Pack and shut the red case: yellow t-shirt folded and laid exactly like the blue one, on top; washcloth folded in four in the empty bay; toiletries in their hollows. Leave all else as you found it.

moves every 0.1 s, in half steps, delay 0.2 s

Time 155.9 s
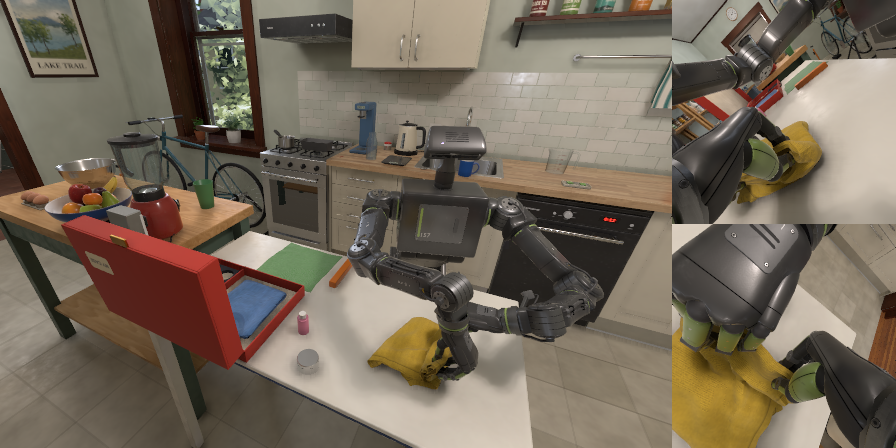C527 R567654377462590522578544456002t516534625i522552626m504551626r487547622l473549609e526616436 L584652404462590521578544456003t515465624i522448626m506448626r487454621l472451609e676634424

R504524502501500507500 L504524502504498506500e505514509
R504522502502500505500 L504522502502500505500
R499512502 L502514501501500503500
hold
L498504504
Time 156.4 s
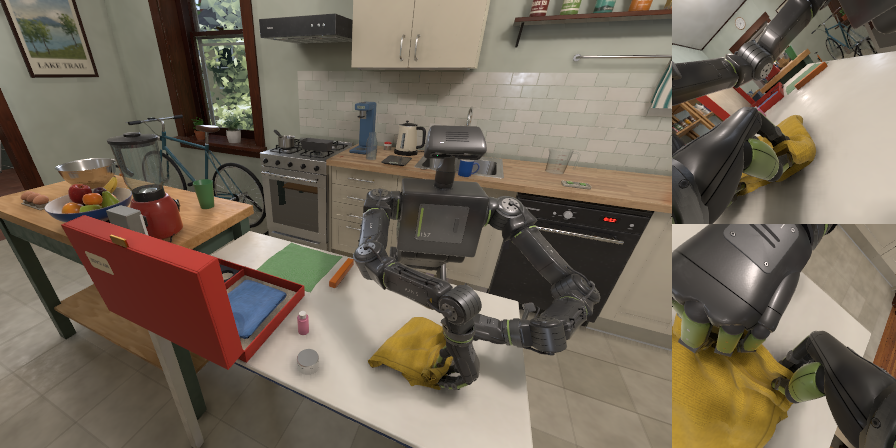C527 R568661377457587524576550457002t516534625i522551626m504550626r487547622l473549609e530618436 L585658403456587524576550457003t515465624i522448626m506448626r487454621l472451609e678639427

hold
hold
R502492501499500497500 L504494502500500496500
R504484500496500494500 L506486501497500492500
R510480498495498491500 L510482498495500491500
R512480497495500491500 L514480497495500491500
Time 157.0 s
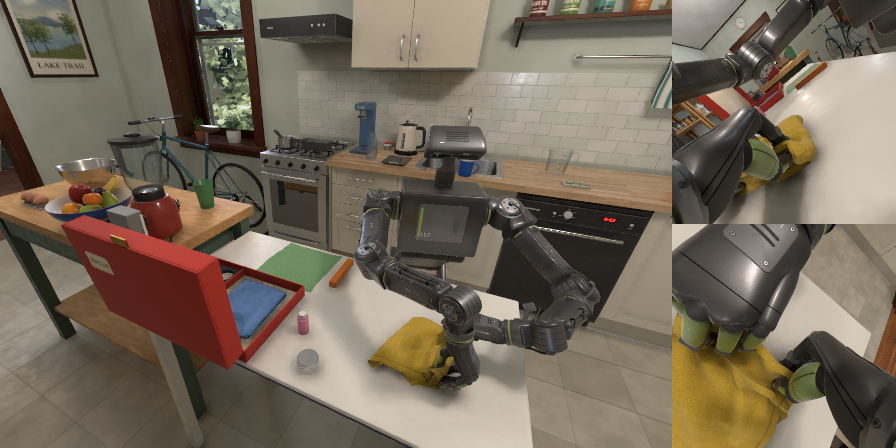C527 R569660377458587524576548457002t516534625i522551626m504551626r487547622l473549609e531618435 L585657403458587524576549457003t515465624i522448626m506448626r487454621l472451609e678639427

R517480496495500491500 L517482496495500491500i496529484
R519484495494500493500 L519486495495500491500
R518490495494500493500 L520490494495500491500
R518496493497500492500 L520496494497500492500
R520500494498500495500 L520500494
